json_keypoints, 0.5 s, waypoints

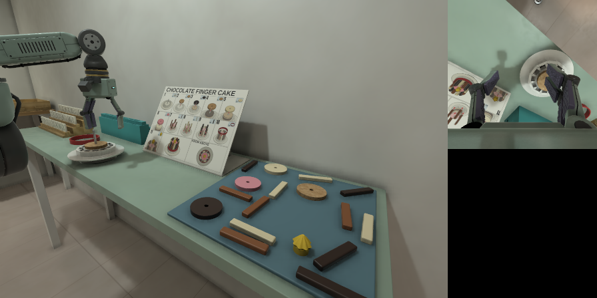R 584 134 147, 0 1 -100, -35 94 1, 88. Base. Camera 82 -474 295, 89 33 -32, 35 -94 2
{"arm": {"points": [583.5, 133.5, 266.6, 602.4, 83.7, 146.3, 565.1, 184.8, 146.9]}, "base": [0.0, 0.0, 0.000]}

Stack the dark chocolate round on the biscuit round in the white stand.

{"arm": {"points": [526.9, -59.1, 221.2, 545.2, -110.0, 101.3, 507.9, -8.9, 101.2]}, "base": [0.0, 0.3, 0.000]}
